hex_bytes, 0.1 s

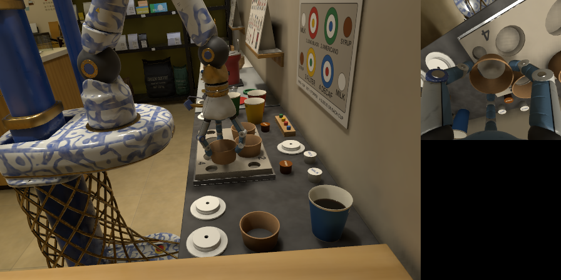R 0 358 708, 1 100 -1, 83 0 56, 72, tips 0 -43 147, 39 22 147, -39 22 146. Base. Camera 453, -4 43 90, 100 9 0

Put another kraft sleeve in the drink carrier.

8D681F8127F780084098D800800800800800800800800800800800800
